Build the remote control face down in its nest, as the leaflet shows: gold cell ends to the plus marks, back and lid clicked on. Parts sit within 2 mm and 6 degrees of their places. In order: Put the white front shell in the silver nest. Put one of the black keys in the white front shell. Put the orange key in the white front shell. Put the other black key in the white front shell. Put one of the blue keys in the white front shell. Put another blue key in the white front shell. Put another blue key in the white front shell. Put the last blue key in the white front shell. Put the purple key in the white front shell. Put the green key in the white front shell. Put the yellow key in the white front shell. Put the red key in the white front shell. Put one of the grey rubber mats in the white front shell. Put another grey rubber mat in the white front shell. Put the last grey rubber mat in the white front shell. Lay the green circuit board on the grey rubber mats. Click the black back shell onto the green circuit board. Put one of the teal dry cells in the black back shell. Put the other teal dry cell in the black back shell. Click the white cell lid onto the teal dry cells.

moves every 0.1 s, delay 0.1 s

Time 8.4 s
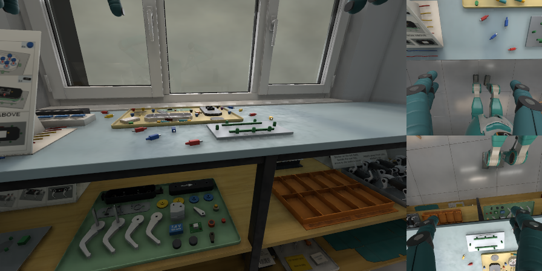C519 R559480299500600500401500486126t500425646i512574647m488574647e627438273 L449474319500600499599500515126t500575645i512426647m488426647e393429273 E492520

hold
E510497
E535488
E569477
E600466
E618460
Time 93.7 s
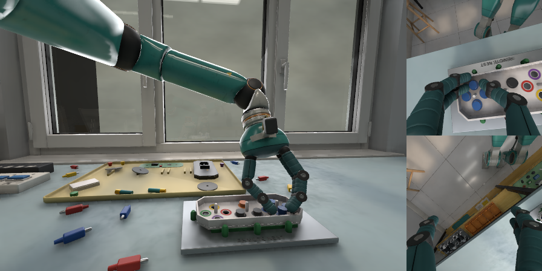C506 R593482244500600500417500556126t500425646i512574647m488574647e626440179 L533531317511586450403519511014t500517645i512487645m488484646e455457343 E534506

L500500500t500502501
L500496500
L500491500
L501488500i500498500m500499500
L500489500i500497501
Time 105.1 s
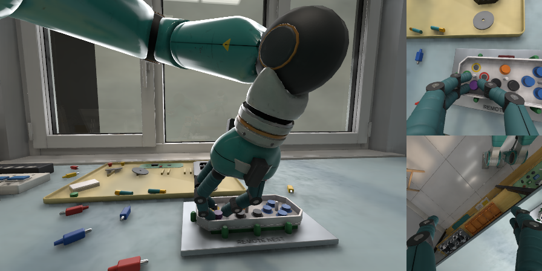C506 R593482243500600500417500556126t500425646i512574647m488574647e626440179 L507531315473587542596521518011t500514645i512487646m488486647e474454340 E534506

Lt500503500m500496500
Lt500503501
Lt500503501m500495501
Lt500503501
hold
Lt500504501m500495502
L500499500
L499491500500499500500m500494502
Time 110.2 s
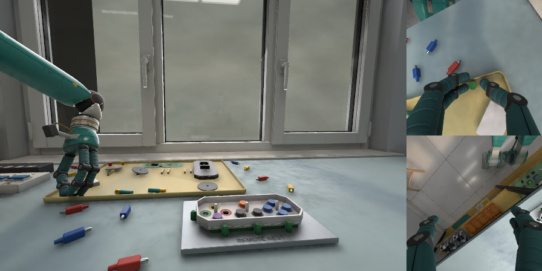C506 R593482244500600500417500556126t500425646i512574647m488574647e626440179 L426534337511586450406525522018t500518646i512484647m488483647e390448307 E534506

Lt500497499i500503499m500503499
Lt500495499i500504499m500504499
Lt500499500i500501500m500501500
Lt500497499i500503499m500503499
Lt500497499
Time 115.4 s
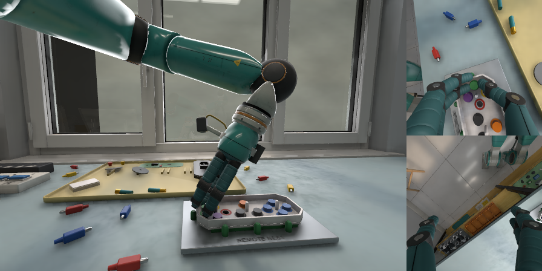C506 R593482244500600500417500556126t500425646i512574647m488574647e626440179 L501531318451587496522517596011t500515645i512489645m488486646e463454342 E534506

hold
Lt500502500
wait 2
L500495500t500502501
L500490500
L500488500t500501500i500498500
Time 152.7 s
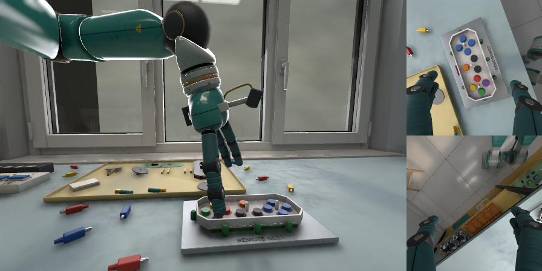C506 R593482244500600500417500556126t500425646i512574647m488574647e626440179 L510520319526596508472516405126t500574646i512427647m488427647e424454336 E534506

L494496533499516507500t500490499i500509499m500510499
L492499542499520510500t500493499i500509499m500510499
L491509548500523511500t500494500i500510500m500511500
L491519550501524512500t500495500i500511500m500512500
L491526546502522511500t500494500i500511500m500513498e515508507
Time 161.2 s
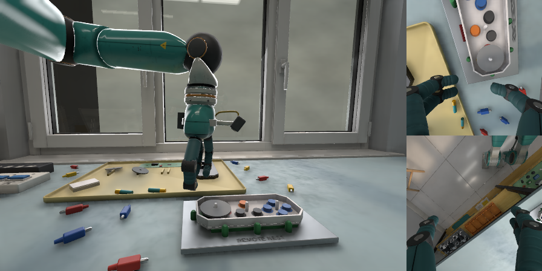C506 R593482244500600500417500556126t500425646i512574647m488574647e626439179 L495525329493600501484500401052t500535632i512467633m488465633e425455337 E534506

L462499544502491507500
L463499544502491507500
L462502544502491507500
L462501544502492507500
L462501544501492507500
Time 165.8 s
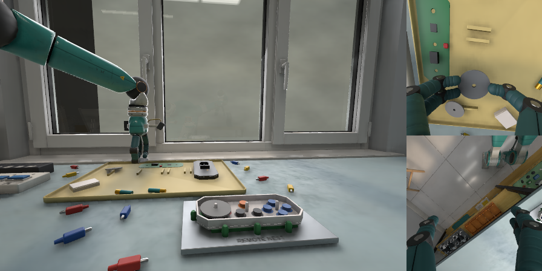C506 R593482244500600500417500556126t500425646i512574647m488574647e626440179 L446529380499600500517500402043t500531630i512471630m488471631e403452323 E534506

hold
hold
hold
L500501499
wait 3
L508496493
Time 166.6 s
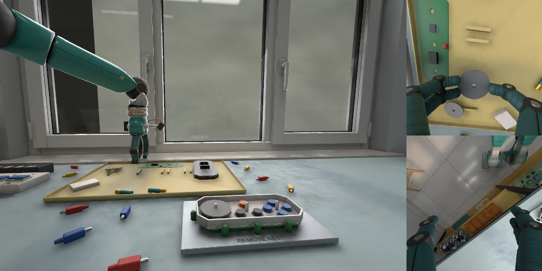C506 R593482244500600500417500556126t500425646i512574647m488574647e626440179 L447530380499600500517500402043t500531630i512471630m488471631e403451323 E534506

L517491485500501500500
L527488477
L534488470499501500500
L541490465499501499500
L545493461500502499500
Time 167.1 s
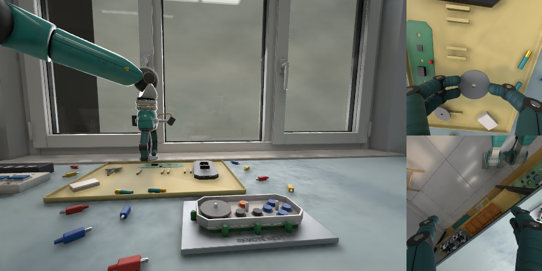C506 R593482244500600500417500556126t500425646i512574647m488574647e626440179 L459525369499600500516500401043t500531630i512471630m488471631e403450323 E534506

L547496459e514501511
L547497459499501499500e519500514
L547498460499501499500
L546499459
L546499459500502499500
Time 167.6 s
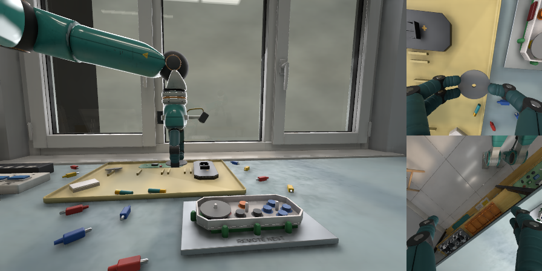C506 R593482244500600500417500556126t500425646i512574647m488574647e626440179 L487523346500600501514501401043t500531630i512471630m488471631e415452331 E534506

L547499460
L546501460499501499500e545505518
L545504460499501500500e550506517
L540508464e548510514
L535512470500501499500e543510509
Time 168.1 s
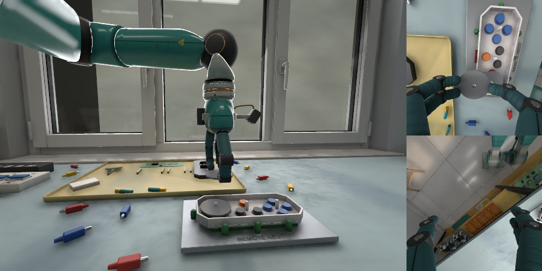C506 R593481244500600500417500556126t500425646i512574647m488574647e626440179 L510523327500600501511501401043t500531630i512471630m488471631e434455340 E534506

L523516479e530510505
L513515489499501499500e517510502
L505510495
hold
hold
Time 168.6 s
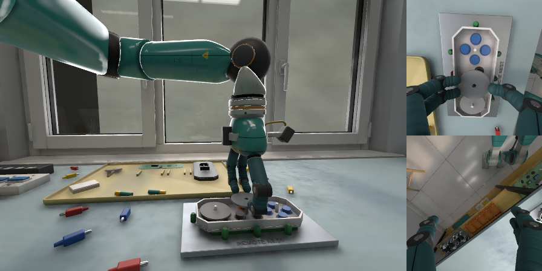C505 R587488242500600500417500556126t500425646i512574647m488574647e620445177 L513536319501600501509500400043t500531630i512471630m488471631e443466343 E534506

hold
hold
hold
L500500501i500502500m500504498
hold
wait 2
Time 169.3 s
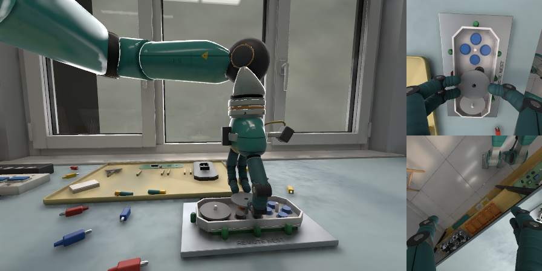C505 R587488242500600500417500556126t500425646i512574647m488574647e620445177 L513536319501600500509500400043t500531630i512471630m488471631e443466343 E534506

L501502501501500500500
L501504501
L501505500501500500500
L500504500
L500504500
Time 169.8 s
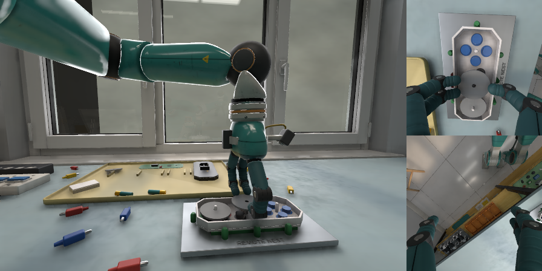C505 R587488242500600500417500556126t500425646i512574647m488574647e620445177 L514538319501600502509502400043t500531630i512471630m488471631e443467343 E534506

L500503500t500497500m500503499
L500502500t500499500i500501500m500501500
Lt500501500i500499500m500499500
Lt500502500i500497500m500498500
Lt500504501i500496502m500496502
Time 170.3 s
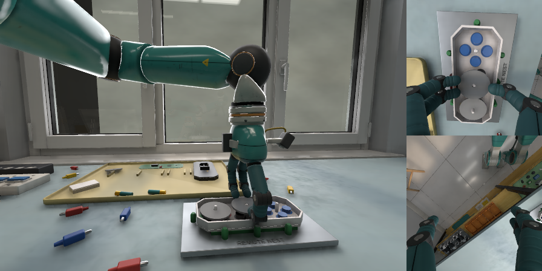C505 R587488242500600500417500556126t500425646i512574647m488574647e620445177 L514539320501600502509502400044t500531630i512471631m488470631e444468343 E534506

Lt500504502
Lt500502501
Lt500501501
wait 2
L497493502500497501500
L492485506500493501500
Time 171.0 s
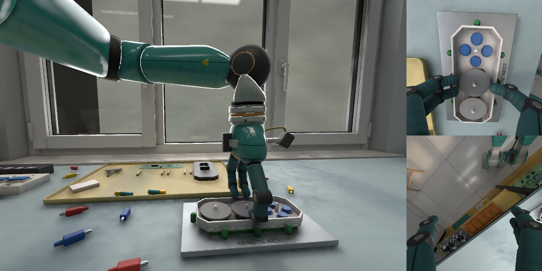C505 R587488242500600500417500556126t500425646i512574647m488574647e620445177 L514539320501600502509502400050t500534631i512467632m488467633e444468343 E534506

L481483514501485501500
L470486522501477502500
L462489528500471503500
L459492531499468503500
L457495533499468503500
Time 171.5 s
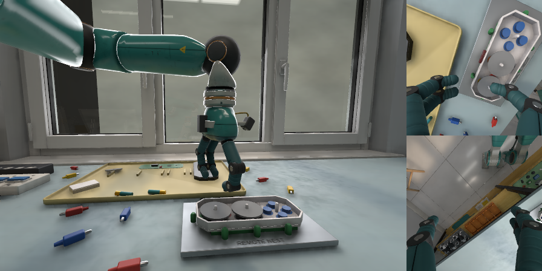C505 R587488242500600500417500556126t500425646i512574647m488574647e620445177 L499531330497600502546503411051t500535632i512467632m488467633e430463341 E534506

L454497535500469503500
L452499536500470503500
L452499536499469503500
L456500533498468503500
L458500532498467503500
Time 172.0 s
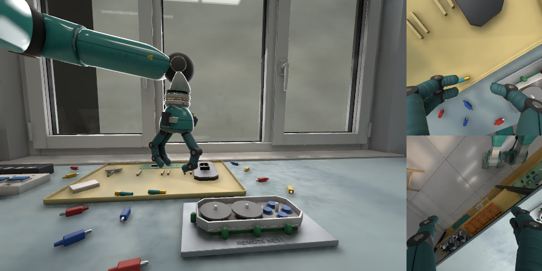C505 R587488242500600500417500556126t500425646i512574647m488574647e620445177 L474530348493600497588505452051t500535632i512467632m488467633e409459332 E534506

L457501533498467502500
L454501534498468502500
L451500536498470502500
L451500536498472502500
L451502536498472501500
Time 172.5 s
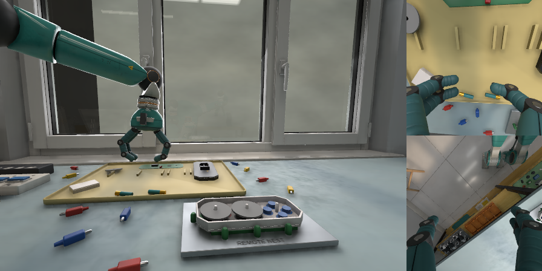C505 R587488242500600500417500556126t500425646i512574647m488574647e620445177 L450530366494599488599507509051t500535632i512467632m488467633e399457325 E534506

L452503536498470501500
L454505534498468501500
L457507532498468500500
L460510528498471500500e509508508
L465512525499475500500e511509510
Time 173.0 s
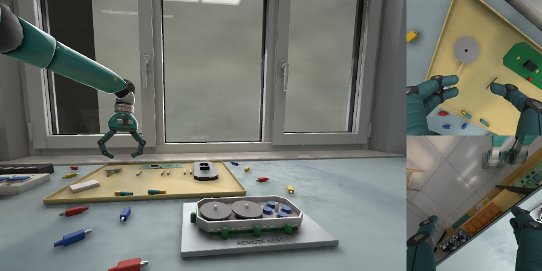C505 R587488242500600500417500556126t500425646i512574647m488574647e620445177 L425532383503598481579509561051t500535632i512467632m488467633e399459325 E534506

L476512518500482500500e509509509
L485513510500488500500
L493509505
hold
L500500500500500501500
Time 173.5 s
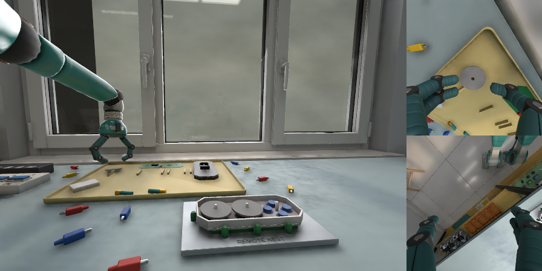C506 R593482244500600500417500556126t500425646i512574647m488574647e626440179 L421532390508598481561510578051t500535632i512467632m488467633e408457328 E534506

hold
L501500500500500500500
L500501500
L501508497501498501500
L502516495502496501500
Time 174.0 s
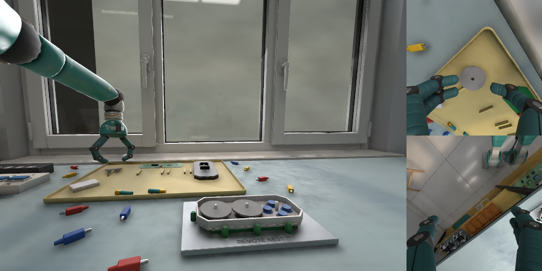C506 R593482243500600500417500556126t500425646i512574647m488574647e626440179 L421533390508598482561510579051t500535632i512467632m488467633e408457328 E534506

L502516495502497501500
L502511497t500496498i500503498m500503498
L501507499t500497499i500501500m500501500
Lt500497498i500502498m500503498
L500501500t500500501i500501500m500501500
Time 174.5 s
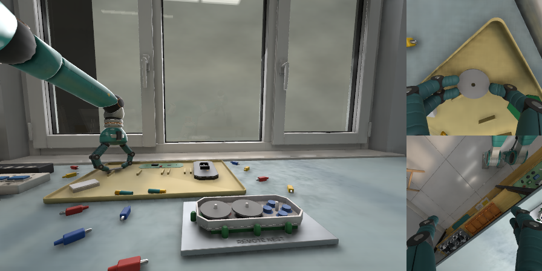C506 R593482243500600500417500556126t500425646i512574647m488574647e626440179 L422539388507598484558509581047t500532630i512468632m488468632e407458327 E534506

L500502499t500498500i500502500m500502500
Li500502500m500501500
Lt500498499
L500501500m500501499
Li500502499
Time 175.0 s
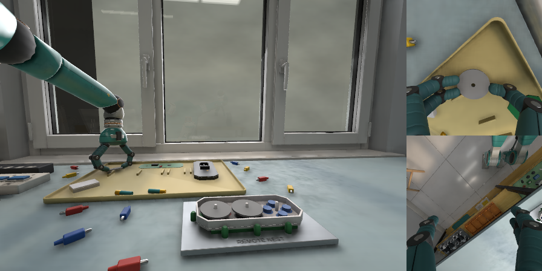C506 R593482244500600500417500556126t500425646i512574647m488574647e626440179 L421539388507598484558509581045t500532630i512469631m488469632e407458327 E534506

Lt500496499i500505499m500504499
Lm500504499
hold
L500497500
L500494500
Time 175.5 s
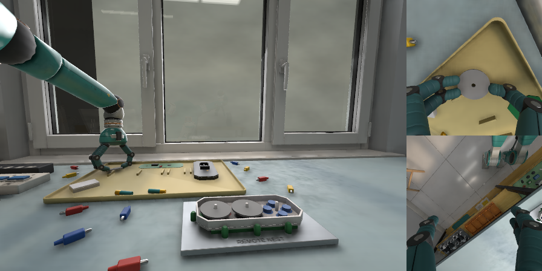C506 R593482244500600500417500556126t500425646i512574647m488574647e626440179 L422539388507598484558510581044t500531630i512470631m488471631e407458327 E534506

L500491501
L500491501
L500490500504500502500
L500489499509500503500
L501488498511500504500
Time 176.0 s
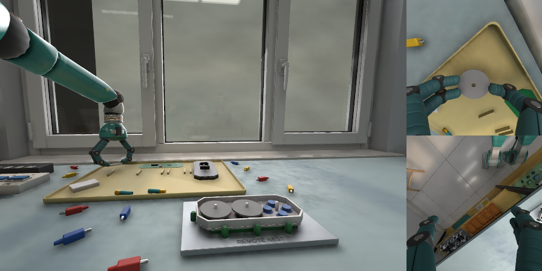C506 R593482244500600500417500556126t500425646i512574647m488574647e626440179 L421534388505599488558507581044t500531630i512470631m488471631e405456326 E534506

L501489499510500504500
L501493500506501502500
hold
L500500500501500500500
hold
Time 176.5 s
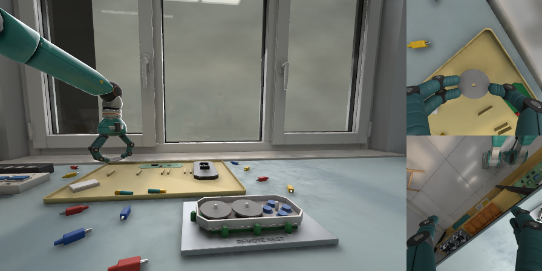C506 R593482244500600500417500556126t500425646i512574647m488574647e626440179 L422531388500600500558500582044t500531630i512470631m488471631e400451320 E534506

hold
hold
hold
L508497495500499500500
L519493489500497500500
L530490482500495500500
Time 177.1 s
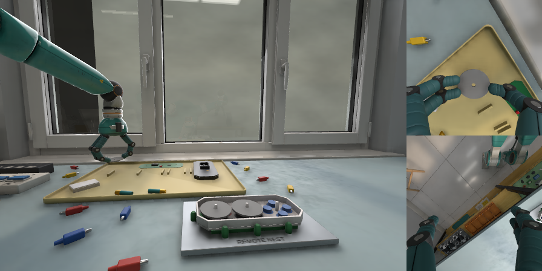C506 R593482244500600500417500556126t500425646i512574647m488574647e626440179 L424530386500600500557500582044t500531630i512470631m488471631e399450319 E534506

L537488477499494500500
L545489472499494500500
L549492470499493500500
L551494469499493500500
L551496468499493500500
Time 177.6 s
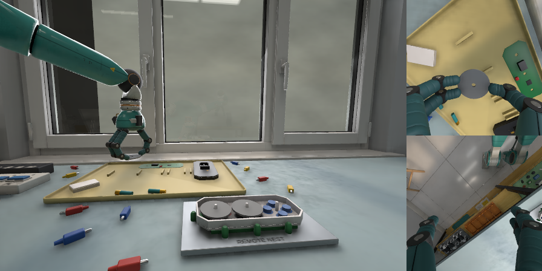C506 R593482243500600500417500556126t500425646i512574647m488574647e626440179 L446525373499600500547501588044t500531630i512470631m488471631e399448318 E534506

L551498468499493500500
L551499468499493500500e519504516
L551499469499493500500
L552497469499492500500
L551499468498492500500t500496499i500505498
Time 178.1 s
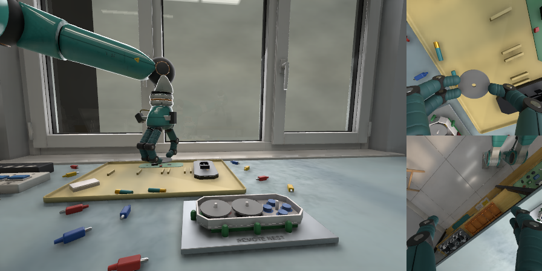C506 R593482244500600500417500556126t500425646i512574647m488574647e626440179 L474523357498600499535502594043t500531630i512470631m488471631e407450326 E534506

L550499468498493500500
L550499468499494500500
L551499468499494500500e543504519
L551499469499494500500
L551501469499494500500
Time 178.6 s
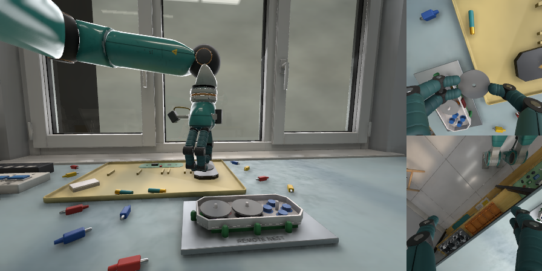C506 R593482244500600500417500556126t500425646i512574647m488574647e626440179 L502523340498600497523503597043t500531630i512470631m488471631e427454337 E534506

L550504469499493500500
L549505469499492500500
L544508472499493500500e550507503
L538511476499494500500e543506500
L526513484
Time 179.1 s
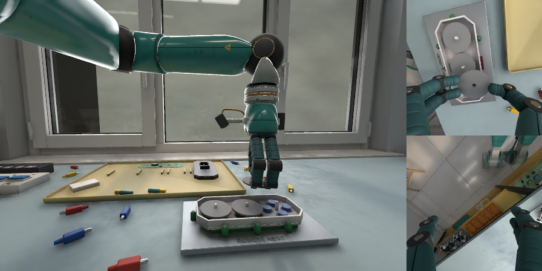C506 R593482243500600500417500556126t500425646i512574647m488574647e626440179 L527526324497600496511505599043t500531630i512470631m488471631e454458343 E534506

L514514491500498500500
L505509496
hold
L500500500500500499500
hold
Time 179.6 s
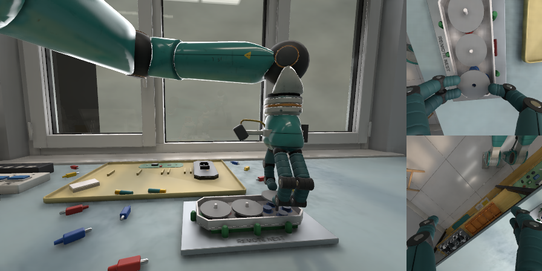C506 R593482243500600500417500556126t500425646i512574647m488574647e626440179 L533530321497600495508505600043t500531630i512470631m488471631e464461343 E534506

L500500501
L501502502
L501504502
L500505501
L500505501
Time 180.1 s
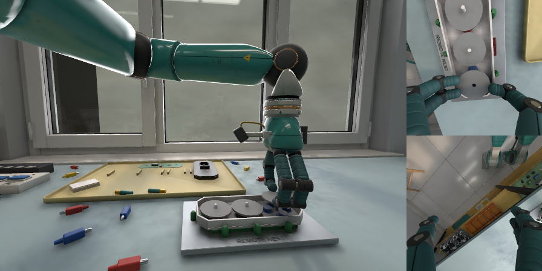C506 R593482244500600500417500556126t500425646i512574647m488574647e626440179 L533531322497600495508505600043t500531630i512470631m488471631e463462343 E534506

L500505500
L500504500t500497499i500504498m500501500
Lt500499500i500501500
Lt500501500i500499500m500499500
Lt500502500i500497501m500498500
